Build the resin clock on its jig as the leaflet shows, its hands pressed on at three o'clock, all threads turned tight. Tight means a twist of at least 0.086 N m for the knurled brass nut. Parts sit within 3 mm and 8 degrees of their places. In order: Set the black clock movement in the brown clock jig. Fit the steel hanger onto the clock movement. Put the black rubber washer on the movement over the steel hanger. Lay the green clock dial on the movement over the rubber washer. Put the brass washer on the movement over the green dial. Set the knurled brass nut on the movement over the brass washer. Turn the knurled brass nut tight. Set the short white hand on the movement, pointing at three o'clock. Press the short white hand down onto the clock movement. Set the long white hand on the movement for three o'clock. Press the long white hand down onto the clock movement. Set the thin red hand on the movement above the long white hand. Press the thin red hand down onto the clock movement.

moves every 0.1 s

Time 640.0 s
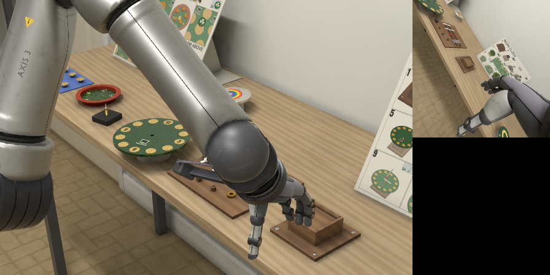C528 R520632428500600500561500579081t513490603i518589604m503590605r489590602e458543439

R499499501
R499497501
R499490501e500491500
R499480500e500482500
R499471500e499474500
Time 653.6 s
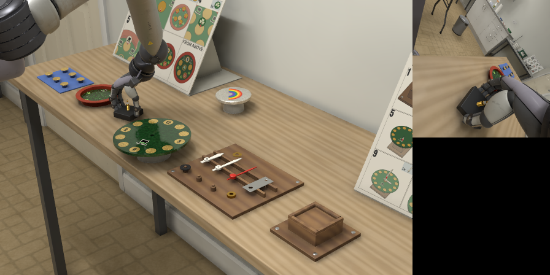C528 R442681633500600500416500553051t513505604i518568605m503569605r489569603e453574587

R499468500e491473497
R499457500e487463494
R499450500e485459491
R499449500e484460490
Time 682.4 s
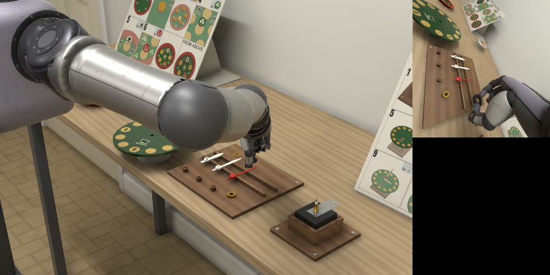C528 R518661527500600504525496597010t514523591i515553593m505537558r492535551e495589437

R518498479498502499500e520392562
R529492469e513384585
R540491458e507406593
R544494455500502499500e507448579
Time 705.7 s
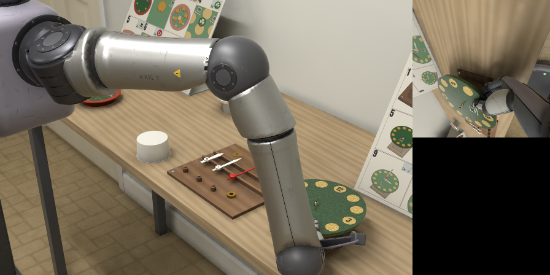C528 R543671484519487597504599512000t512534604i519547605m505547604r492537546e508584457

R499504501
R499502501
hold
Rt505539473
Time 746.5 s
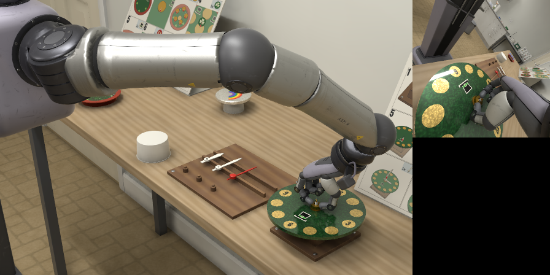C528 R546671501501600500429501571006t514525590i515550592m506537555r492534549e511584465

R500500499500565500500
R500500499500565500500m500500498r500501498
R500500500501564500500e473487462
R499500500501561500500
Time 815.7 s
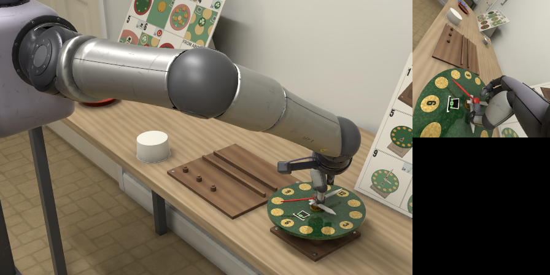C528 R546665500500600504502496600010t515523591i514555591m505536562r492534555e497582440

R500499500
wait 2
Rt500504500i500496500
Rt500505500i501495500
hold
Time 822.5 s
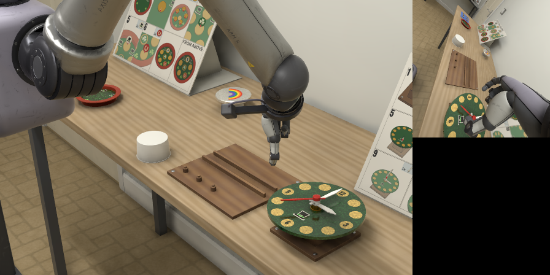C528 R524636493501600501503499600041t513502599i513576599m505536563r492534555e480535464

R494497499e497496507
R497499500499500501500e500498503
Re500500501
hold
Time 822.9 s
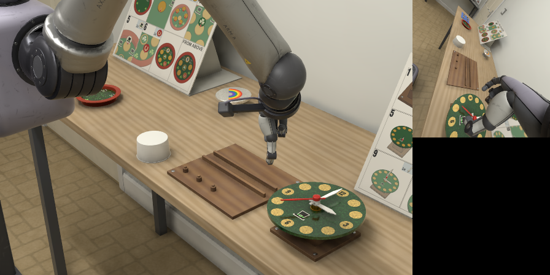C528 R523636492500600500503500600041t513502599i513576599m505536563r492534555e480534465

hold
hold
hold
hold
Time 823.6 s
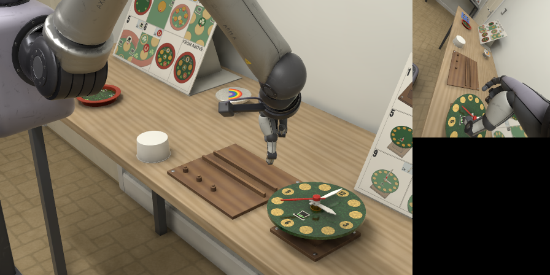C528 R523636492500600500503500600041t513502599i513576599m505536563r492534555e480534466

done
